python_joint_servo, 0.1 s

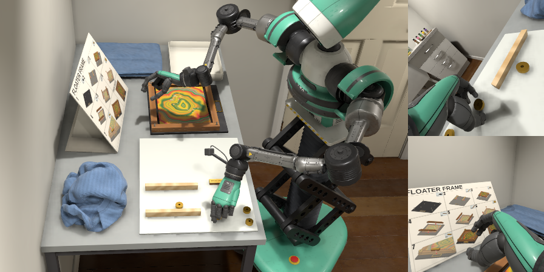R joints 66 76 -81 124 0 -81 147, 546 -362 151, 74 0 -67, 28 -91 31, 34, tips 15 23 124, 24 72 125, 6 72 125, -10 40 66, -21 39 60. L joints 88 43 -105 103 41 -81 111, 535 187 23, 0 -1 -100, -79 -62 0, 23, tips 15 -20 124, 15 -73 125, 6 -43 74, -10 -40 66, -21 -39 60. Torso joints 236. Base. Camera 1194 1163 1300, -40 -67 -63, -88 46 7
right.servo_j([1.147, 1.323, -1.406, 2.160, 0.003, -1.408, 2.568])
right.gripper.move(0.034)
right.move_thumb(0.015, 0.023, 0.124)
right.move_index(0.024, 0.072, 0.125)
right.move_middle(0.006, 0.072, 0.125)
right.move_ring(-0.010, 0.040, 0.066)
right.move_little(-0.021, 0.039, 0.060)
left.servo_j([1.543, 0.748, -1.827, 1.802, 0.722, -1.422, 1.931])
left.gripper.move(0.023)
left.move_thumb(0.015, -0.020, 0.124)
left.move_index(0.015, -0.073, 0.125)
left.move_middle(0.006, -0.043, 0.074)
left.move_ring(-0.010, -0.040, 0.066)
left.move_little(-0.021, -0.039, 0.060)
torso.move(0.236)
base.move(0.000, 0.000, 0.000)

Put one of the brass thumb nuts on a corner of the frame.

right.move_ring(-0.010, 0.040, 0.065)
right.move_little(-0.021, 0.039, 0.059)
left.servo_j([1.543, 0.748, -1.827, 1.803, 0.722, -1.422, 1.932])
left.gripper.move(0.018)
left.move_thumb(0.015, -0.025, 0.124)
left.move_index(0.015, -0.068, 0.125)
left.move_little(-0.021, -0.039, 0.059)
